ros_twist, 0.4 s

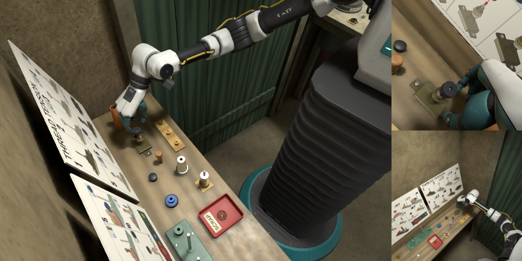R 493 -503 88, 0 0 -100, 100 10 0, 22, tips 16 23 124, 15 77 126, 6 43 74, -10 40 66, -21 39 59. Base. Camera 727 17 774, -41 -43 -80, -71 71 -1

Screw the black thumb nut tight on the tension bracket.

twist: {linear: {x: 0.041, y: 0.055, z: 0.000}, angular: {x: 0.00, y: 0.00, z: 0.00}}
gripper: {position: 0.019}
thumb: {thumb_x: 0.000, thumb_y: 0.000, thumb_z: 0.000}
index: {index_x: 0.000, index_y: -0.002, index_z: 0.000}
middle: {middle_x: 0.000, middle_y: 0.000, middle_z: 0.000}
ring: {ring_x: 0.000, ring_y: 0.000, ring_z: 0.000}
little: {little_x: 0.000, little_y: 0.000, little_z: 0.000}
cmd_vel: {linear: {x: 0.000, y: -0.001}, angular: {z: -0.003}}
